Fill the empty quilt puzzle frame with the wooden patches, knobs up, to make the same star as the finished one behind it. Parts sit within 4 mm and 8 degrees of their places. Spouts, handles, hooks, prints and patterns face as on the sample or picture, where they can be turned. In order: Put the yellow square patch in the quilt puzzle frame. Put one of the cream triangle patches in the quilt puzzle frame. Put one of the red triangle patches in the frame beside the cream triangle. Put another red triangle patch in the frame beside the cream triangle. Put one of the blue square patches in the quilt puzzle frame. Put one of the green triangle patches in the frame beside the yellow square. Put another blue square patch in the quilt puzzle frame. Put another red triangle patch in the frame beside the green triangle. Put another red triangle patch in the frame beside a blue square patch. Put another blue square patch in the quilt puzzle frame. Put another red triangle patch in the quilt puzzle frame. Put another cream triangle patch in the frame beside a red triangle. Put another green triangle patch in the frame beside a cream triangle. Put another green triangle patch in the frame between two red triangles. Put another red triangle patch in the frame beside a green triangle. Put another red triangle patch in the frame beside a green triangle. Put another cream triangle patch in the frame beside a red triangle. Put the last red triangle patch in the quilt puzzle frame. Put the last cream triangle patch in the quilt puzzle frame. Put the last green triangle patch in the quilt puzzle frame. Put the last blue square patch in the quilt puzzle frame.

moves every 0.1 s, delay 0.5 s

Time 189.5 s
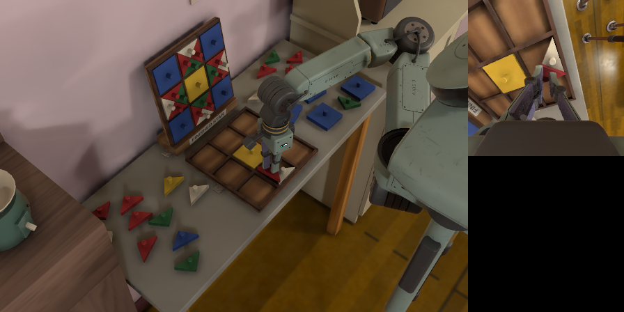C552 R518771457500600501547501411010e598706498

R501503501
R502502502
R502502502
R501503501
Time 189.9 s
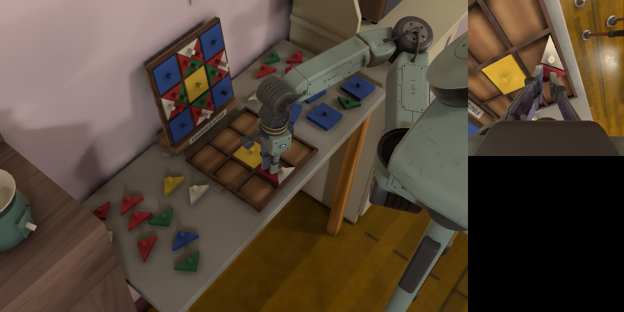C552 R517771457500600500542500409010e597706498

R500504500
R499505500
R499505500
R500504499
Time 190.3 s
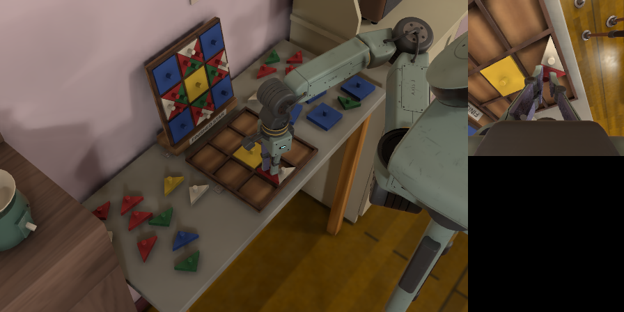C552 R518772457500600500542500409010e598707499

R500502499
hold
hold
R500501500500500500510
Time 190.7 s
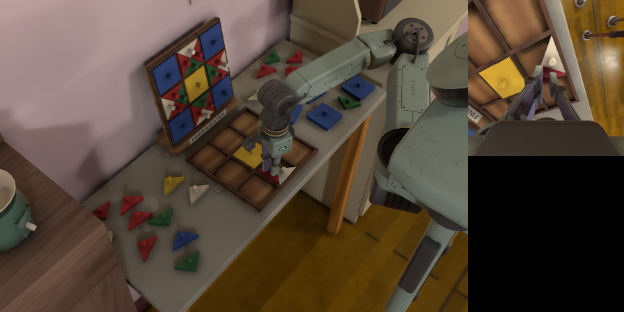C552 R518774457500600500542500409010e598708499

R500501500500500500508
hold
hold
hold
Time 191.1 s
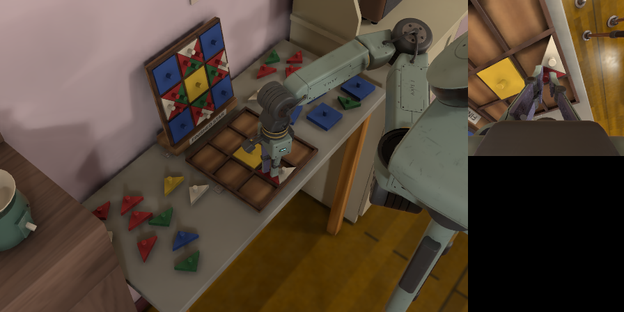C552 R518775457500600500542500409010e597708499

hold
R500495500
R499490499
R492485495
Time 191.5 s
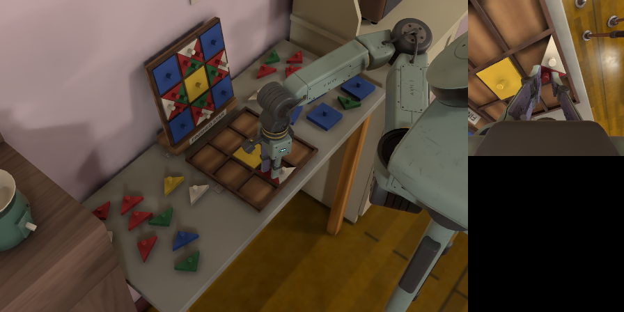C552 R518775457500600500542500409018e597708499

R483484489500500500512
R468489479
R455496470
R444500463e421505498
R441500461e419513493
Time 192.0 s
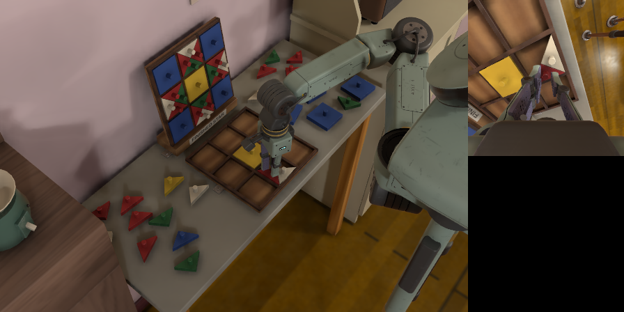C552 R516771456500600500542500409018e596706499

R439500459e421509485
R439500458500501501500e426501476
R439500459
R440500461
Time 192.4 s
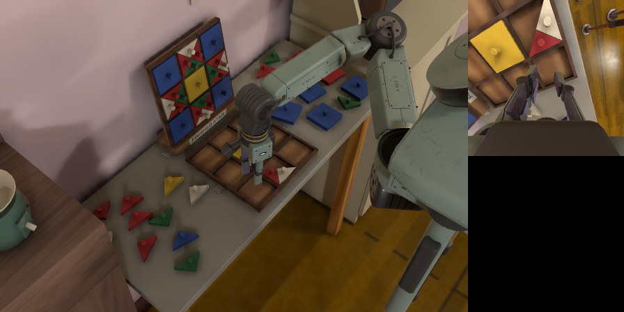C552 R500768445501600500542500409030e573703498

R440500461
R439500459
R443500462
R449500467
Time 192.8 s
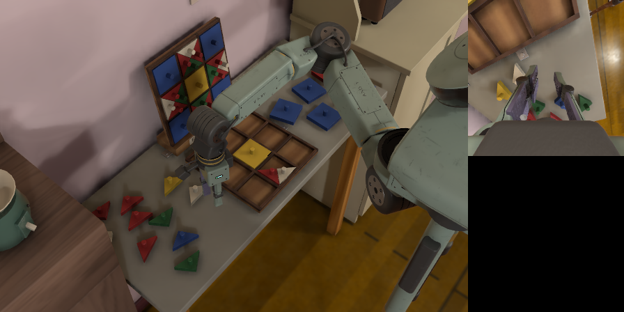C552 R475768428501600500541500409030e541705489

R463502477
R475504485
R488506494
R496507499
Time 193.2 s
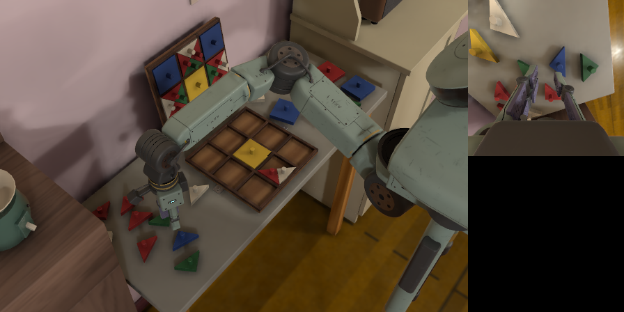C552 R450768412502600500541500409030e518707471

R500505501
hold
hold
hold
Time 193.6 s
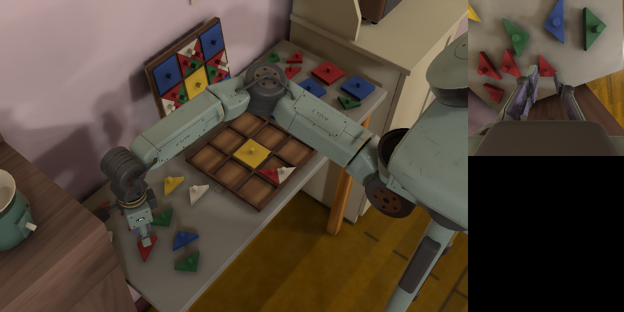C552 R439770405501600501541500409030e509709461

R500506500
R500513499
R501515499
R501512499500500500470
R500507500
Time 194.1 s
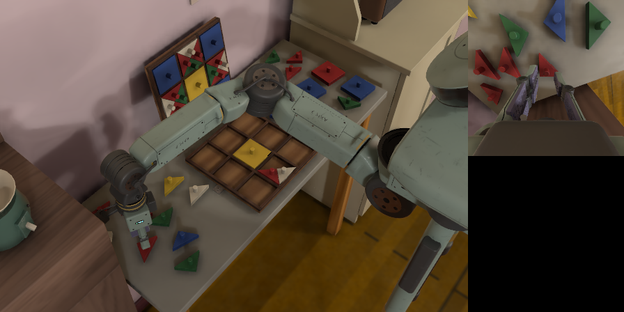C552 R439771405500600500541500409030e509710462

hold
hold
hold
hold
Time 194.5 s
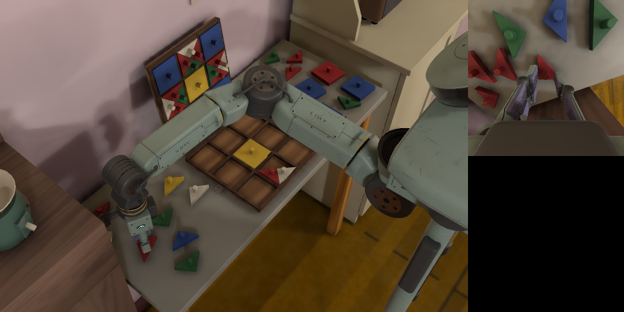C552 R439776404500600501541500409030e509712462

hold
hold
R500499500
R500495500
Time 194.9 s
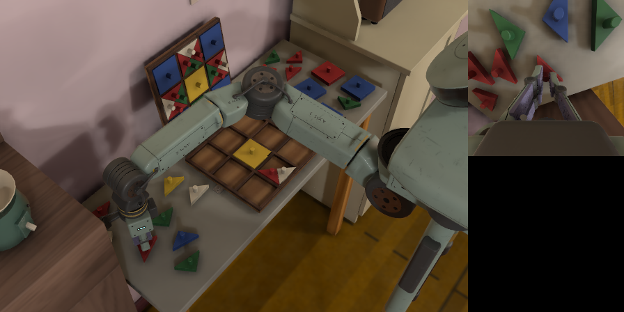C552 R439777404500600500541500409011e509712462

R501489501
R505478504500498500500
R512471508500495500500
R527475519500489500500
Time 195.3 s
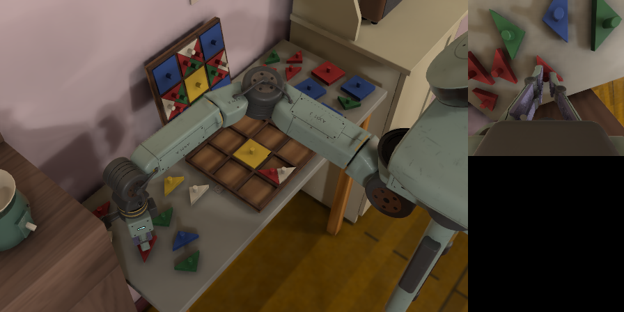C552 R439777404500600500541500409010e509712462

R541486529500484499500
R551494538500479499500
R557498541500476499500
R560501543500475499500
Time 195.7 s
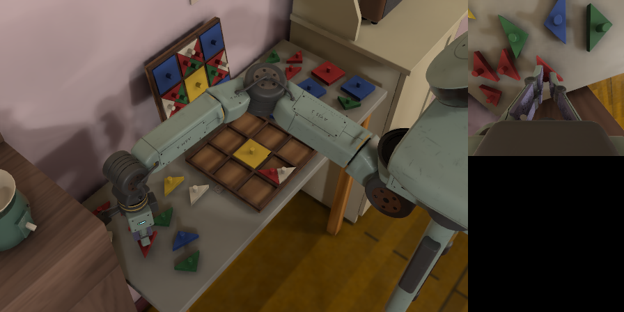C552 R441769406500600500544501410010e511708464

R561501544500475498500
R561501544500475498500e562514537
R560501542500475499500e565515531
R559501542500476499500e569516526
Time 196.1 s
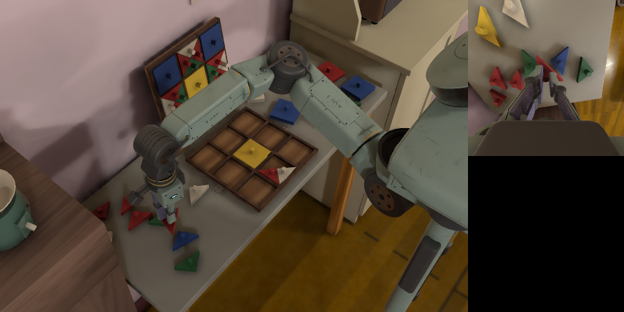C552 R460765420499600500567501425010e528705481

R560500543500476499500e573518520
R560500543500475499500
R560501543501475499500e580513505
R555501539501477498500e577504497
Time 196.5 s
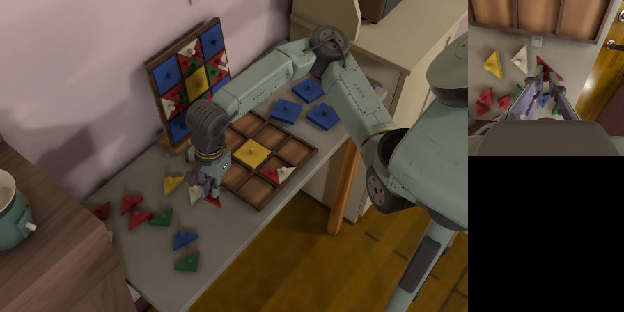C552 R485765437499600500588501453010e554710496

R548501534500480498500e566507492
R532506524500486499500
R518513514500492499500
R507515506
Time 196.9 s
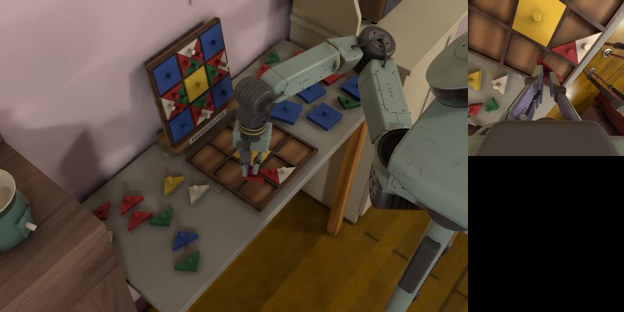C552 R510765455499600500599501486010e586717502

R503512501
R501507500
hold
hold
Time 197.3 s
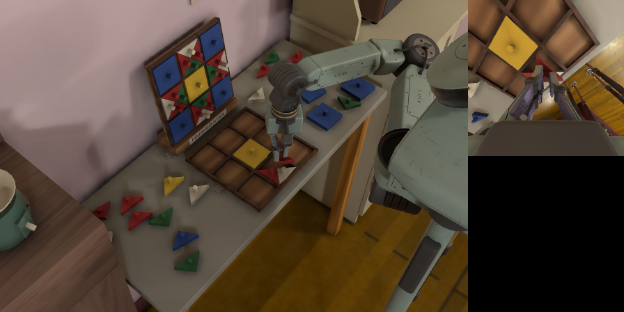C552 R524767465500600500600500507010e606721500

hold
R499500500
R499502501500502500500
R499504501500503500500
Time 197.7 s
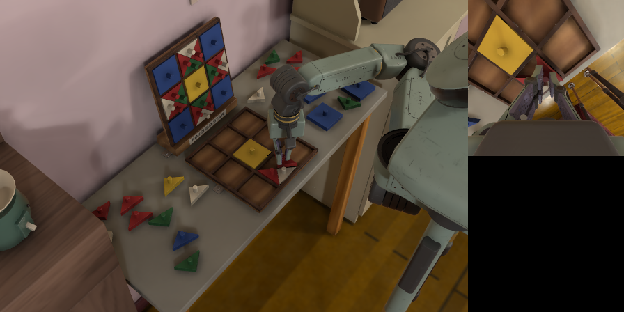C552 R525771466500600500600500508010e607723500

R500505500
R500506500
R500506500
R500506500
R501505500
R501504500
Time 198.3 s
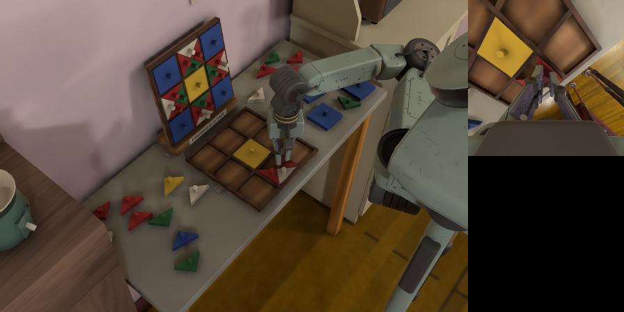C552 R524772466500600500600500505010e607724500

hold
R500501500
hold
hold
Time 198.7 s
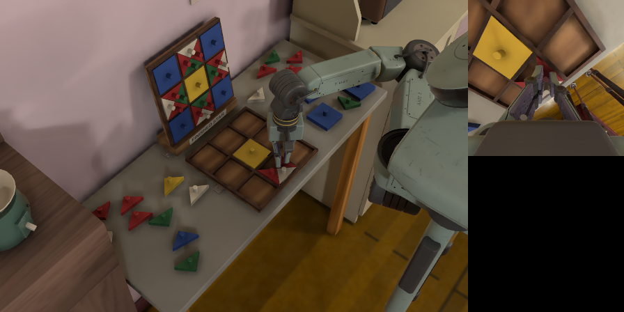C552 R525774466500600500600500505010e608725500

R500501500500500500510
R500501500500500500508
hold
hold
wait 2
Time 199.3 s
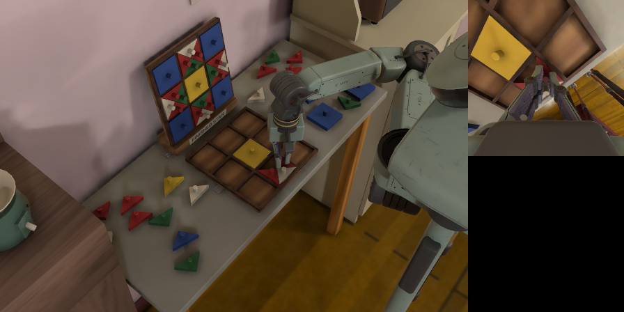C552 R525775466500600500600500505011e608725500

hold
R500495500
R500490500
R501485501
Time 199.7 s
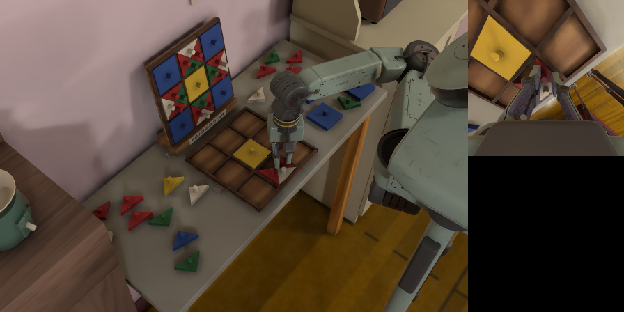C552 R525775466500600500600500505018e608725500

R503484504500500500512
R512489514500501500500e521485491
R521495526500502500500e536486485
R532499540500503500500e549497479
R539500548500504500500
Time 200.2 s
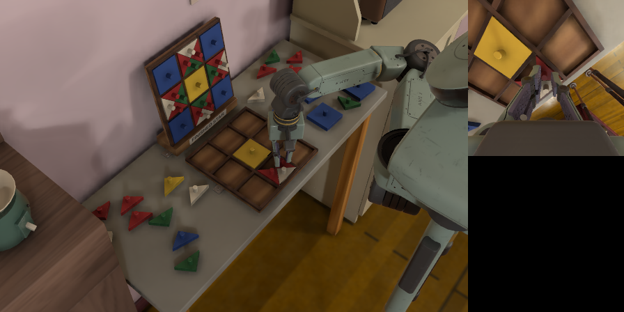C552 R525771466500600500600500505018e608723500

R545500554500505500500e553500469
R546500555501504500500e546494468
R546500555501504500500e537497471
R545500555501504499500e527505478
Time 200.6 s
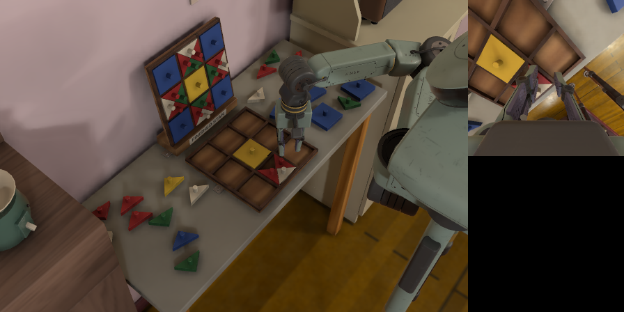C552 R533768476500600500600500503030e620720494

R546500557501505499500
R545500556501505499500
R544500555500504500500e511491487
R544500554501504500500e507487490
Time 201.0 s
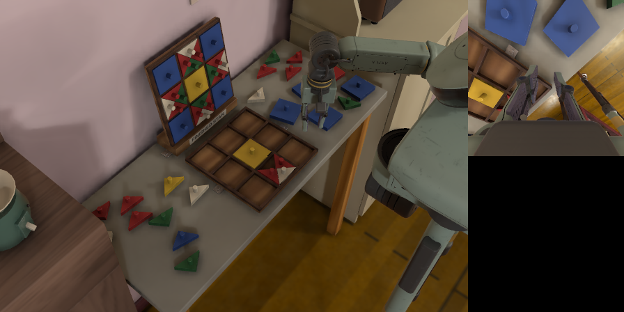C552 R551769498499600500600501496030e640720482

R543499552501504499500e503491495
R538500546501504499500e499500501
R527502535e498500502
R515504521
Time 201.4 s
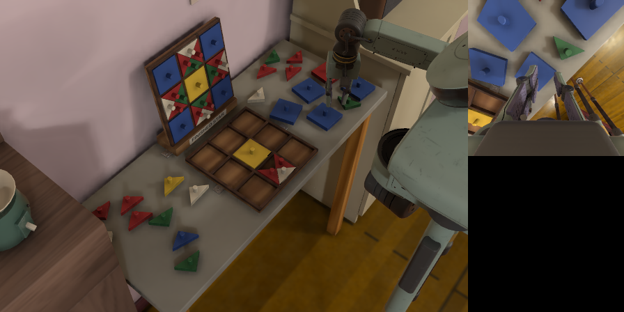C552 R570769521499600499599500490030e647721475

R506506510
R501506503501501500500
R499504500
hold
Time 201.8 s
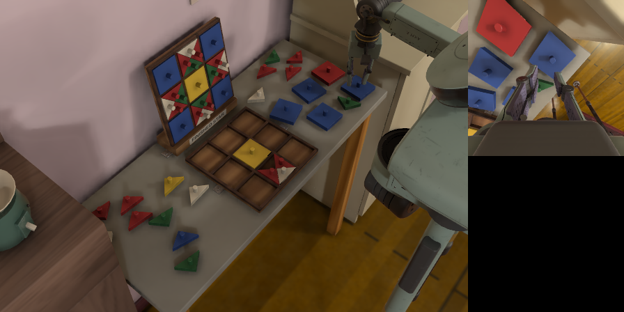C552 R586769539500600499599500485030e648720474

hold
hold
R499507500
R500514499
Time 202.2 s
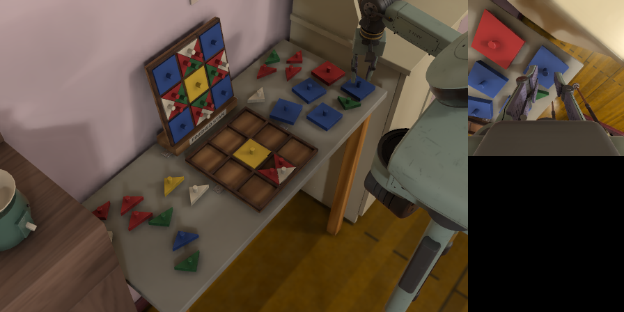C552 R587771542500600500599500484030e648721474

R500515499
R500512499500500500470
R500506500
hold
hold
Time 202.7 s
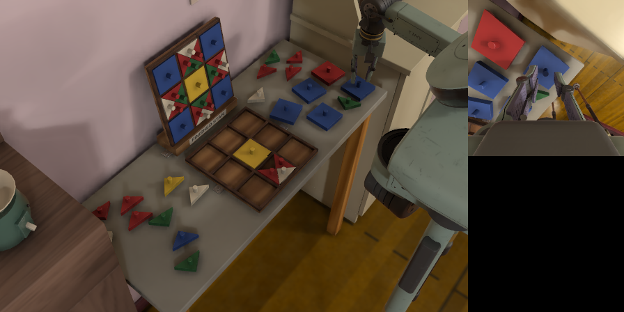C552 R587773542500600501599500484030e648722474

hold
hold
hold
hold
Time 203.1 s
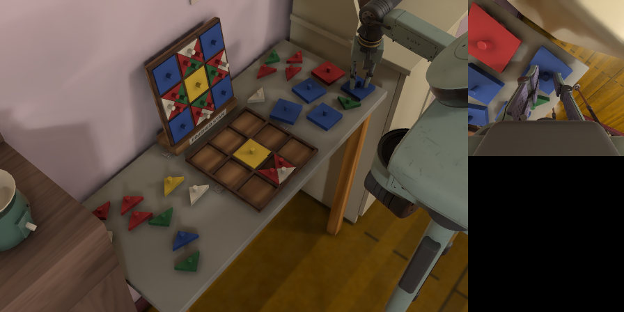C552 R587777541500600500599500484020e648724474

R500499500
R500496500
R499490500
R497480497
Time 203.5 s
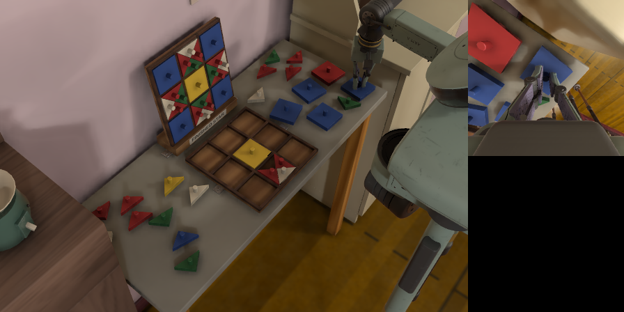C552 R587777541500600501599500484011e648724474

R493473491500499499500
R484475479
R474483468499498500500
R465492458
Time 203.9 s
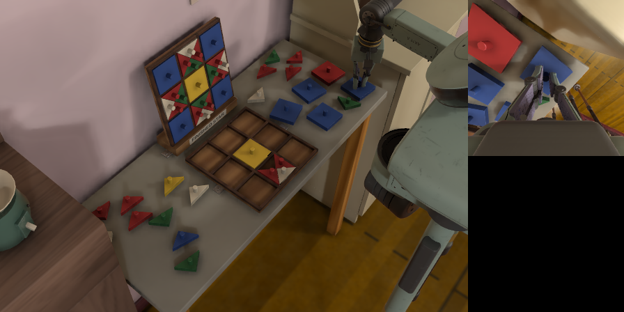C552 R587776541500600501599500484010e648723474

R459497450499498500500
R456500446500498500500
R456500446499497501500
R456500447499498501500
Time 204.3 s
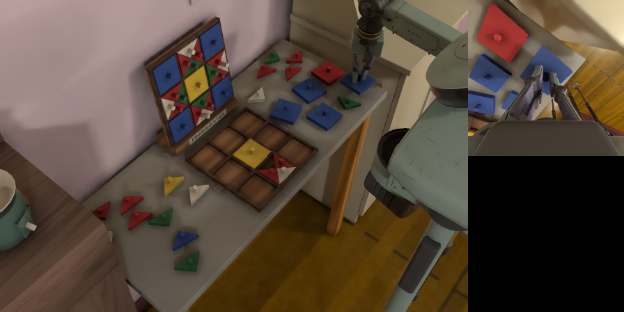C552 R583766536501600501599500485010e648717474

R457500448499498501500
R456501446499498500500
R457501448499498500500
R459501451499498500500
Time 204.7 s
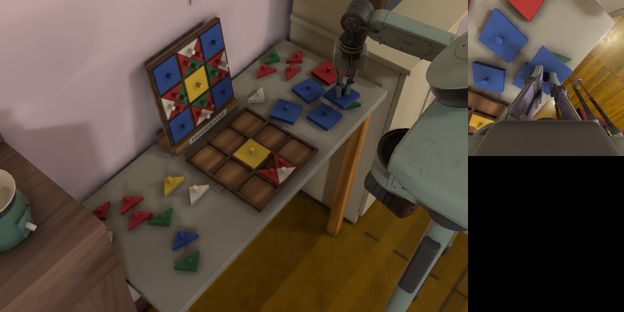C552 R566765516501600501599499488010e645715475

R465502458499498501500
R475508469
R486515483
R493516492
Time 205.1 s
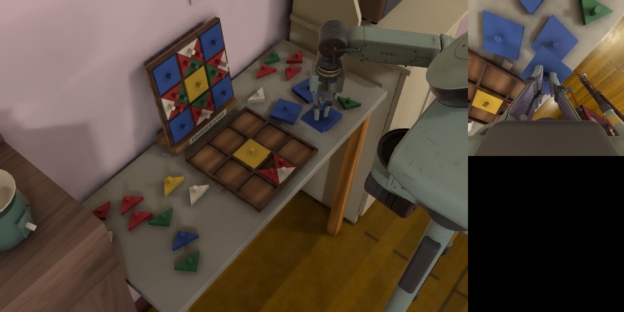C552 R548765494501600501600499491010e635710483

R497512498
hold
R500502500
hold
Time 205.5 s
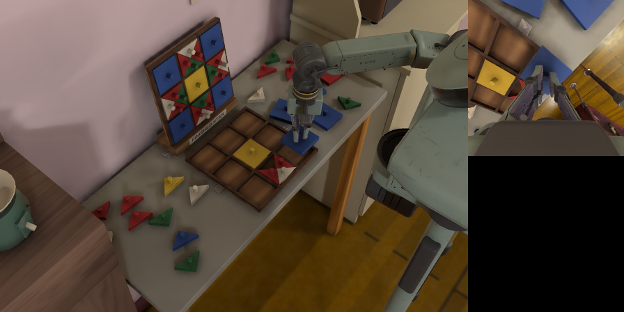C552 R536767479501600501600499493010e625708489

hold
R500500500500499500500
R500501500500497500500
R500502500500496500500
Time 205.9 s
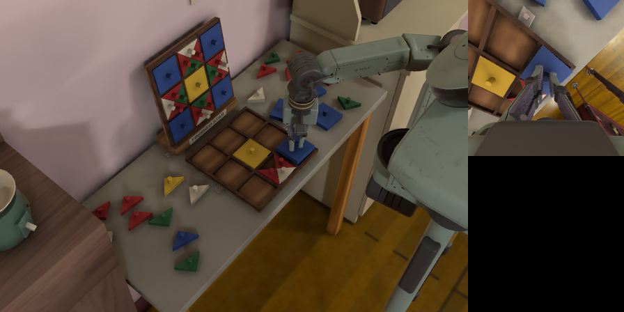C552 R534771477500600500600500493010e624709490

R500504500
R500504500
R500504500
R500504500
R500504500
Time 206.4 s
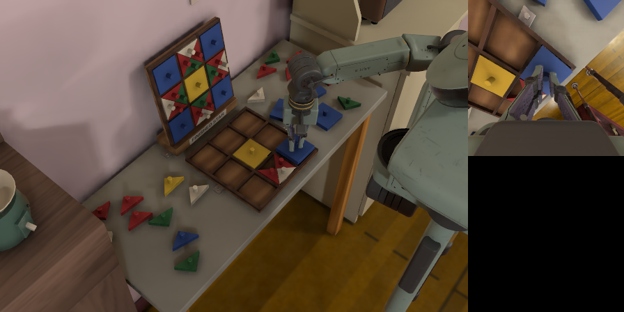C552 R534772477500600500600500496010e624710490

R500504500
R500503500
hold
hold
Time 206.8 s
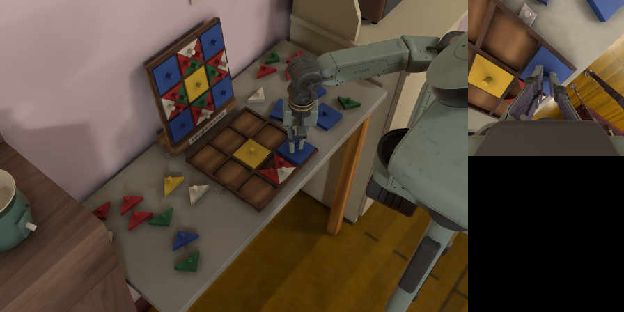C552 R534774477500600500600500497010e624711490

R500500500
hold
hold
hold
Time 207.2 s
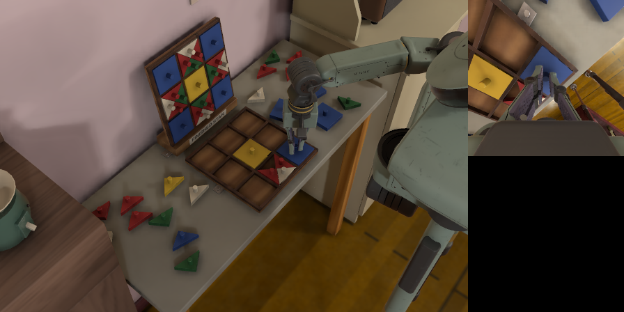C552 R534775477500600500600500497010e624711490

R500500500500500500510
R500500500500500500508
hold
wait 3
R500497500
